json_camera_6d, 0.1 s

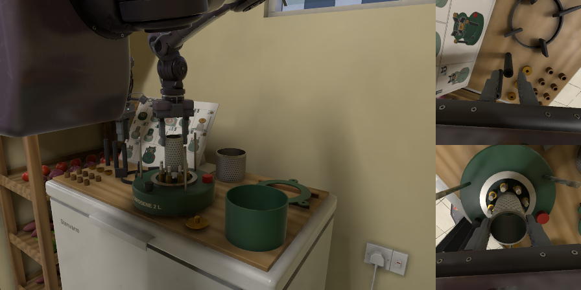R -129 -12 872, -2 97 25, 90 -9 42, 55. L -355 -30 1114, -2 97 25, -25 24 -94, 29. Base. Camera 407, 2 -97 -25
{"right": {"position": [-0.129, -0.012, 0.872], "rotation": [-0.434, -0.230, 0.871, 0.901, -0.093, 0.424], "gripper": 0.055}, "left": {"position": [-0.355, -0.030, 1.114], "rotation": [0.967, 0.084, -0.240, -0.253, 0.239, -0.938], "gripper": 0.029}, "base": [0.000, 0.000, 0.000]}

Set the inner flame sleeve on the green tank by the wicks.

{"right": {"position": [-0.131, -0.011, 0.872], "rotation": [-0.434, -0.233, 0.870, 0.901, -0.095, 0.424], "gripper": 0.048}, "left": {"position": [-0.356, -0.030, 1.114], "rotation": [0.967, 0.083, -0.240, -0.253, 0.239, -0.938], "gripper": 0.029}, "base": [0.000, 0.000, 0.000]}
